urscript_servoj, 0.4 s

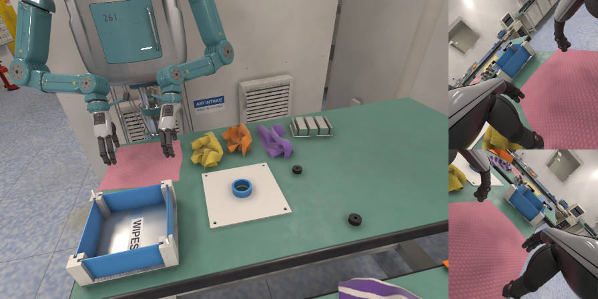R joints 19 29 -63 108 -6 -73 67, 371 -104 51, 0 0 -100, 100 1 0, 83, tips 15 -2 124, 21 96 125, 4 96 126. L joints 8 18 -44 105 -5 -66 39, 385 87 51, 0 0 -100, -98 19 0, 84, tips 15 2 124, 22 -96 125, 4 -96 125. Torso joints 435. Base. Camera 1102 175 503, -81 10 -57, 18 98 -8
servoj([0.3362, 0.4982, -1.0994, 1.8792, -0.1094, -1.2772, 1.1773]) # right
rq_move(34) # right
set_thumb([0.015, -0.002, 0.124]) # right
set_index([0.021, 0.096, 0.125]) # right
set_middle([0.004, 0.096, 0.126]) # right
servoj([0.1402, 0.3169, -0.7620, 1.8260, -0.0948, -1.1466, 0.6732]) # left
rq_move(33) # left
set_thumb([0.015, 0.002, 0.124]) # left
set_index([0.022, -0.096, 0.125]) # left
set_middle([0.004, -0.096, 0.125]) # left
set_torso([0.435])
set_base([0.000, 0.000, 0.0000])

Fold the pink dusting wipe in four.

servoj([0.3271, 0.4712, -1.0954, 1.8212, -0.1356, -1.2565, 1.2037]) # right
set_thumb([0.014, -0.003, 0.124]) # right
servoj([0.1396, 0.2939, -0.7578, 1.7670, -0.1200, -1.1122, 0.6961]) # left
set_thumb([0.015, 0.003, 0.124]) # left
